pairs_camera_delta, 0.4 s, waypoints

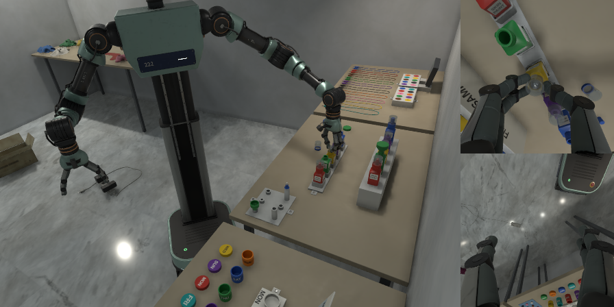R -534 115 1148, 9 83 55, 90 -31 31, 126, tips 0 -75 146, 12 74 147, -12 74 147. L 454 -29 1406, 10 86 49, -42 -41 81, 18, tips 0 17 145, 12 -19 146, -12 -19 146. Base. Camera 897, -9 -83 -55

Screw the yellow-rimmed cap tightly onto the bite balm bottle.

R: position x=+0 y=+0 z=+0 index index_x=+0 index_y=+0 index_z=+0 middle middle_x=+0 middle_y=+0 middle_z=+0 | L: position x=+2 y=+0 z=+0 rotation rx=+4.6 ry=+41.4 rz=+27.2 grip=-15 thumb thumb_x=+0 thumb_y=-19 thumb_z=-9 index index_x=+0 index_y=+15 index_z=-5 middle middle_x=+0 middle_y=+15 middle_z=-5 | base forward=+0 left=+0 turn_left=+0.0
